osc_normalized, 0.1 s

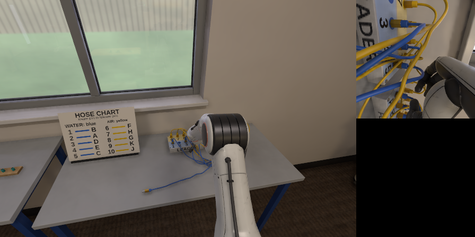R 820 -231 94, 21 -80 -56, 97 23 3, 8, tips 24 46 154, 25 88 156, 9 63 99, -14 58 88, -30 56 80. Base. Camera 30 140 774, 82 -15 -56, -18 -98 0

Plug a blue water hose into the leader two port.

[-0.019, 0.061, 0.059, 0.014, -0.003, 0.004, 0.84, 0.000, 0.000, 0.000, 0.000, 0.000, 0.000, 0.002, -0.003, 0.012, 0.000, 0.000, 0.000, -0.003, -0.001, 0.009, 0.000, 0.000, 0.000]
